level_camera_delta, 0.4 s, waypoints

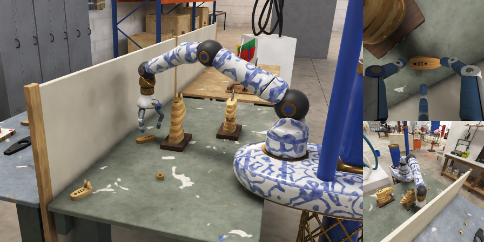R -137 554 1418, 0 100 -1, -99 0 -13, 77, tips 0 -46 147, 41 23 146, -40 23 147. Base. Camera 627, 1 35 94, 100 -3 0

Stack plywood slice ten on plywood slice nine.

R500532497501499501491t500505500i496498500m504497500 B500500500
